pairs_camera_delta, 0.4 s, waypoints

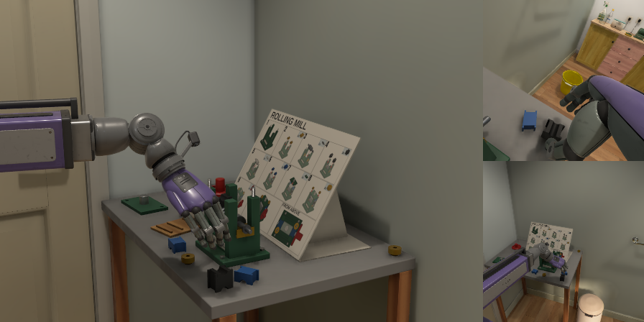R -53 136 1266, 29 86 42, 56 21 -80, 55, tips 15 13 122, 21 83 123, 4 82 123, -13 82 120, -28 84 106. Base. Camera 555, -1 -97 -25

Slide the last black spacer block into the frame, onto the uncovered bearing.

position x=+7 y=+46 z=-7 rotation rx=-0.2 ry=-1.8 rz=-0.3 grip=+1 thumb thumb_x=+0 thumb_y=+0 thumb_z=+0 index index_x=+0 index_y=+0 index_z=+0 middle middle_x=+0 middle_y=+0 middle_z=+0 ring ring_x=+0 ring_y=+0 ring_z=+0 little little_x=+0 little_y=+0 little_z=+0
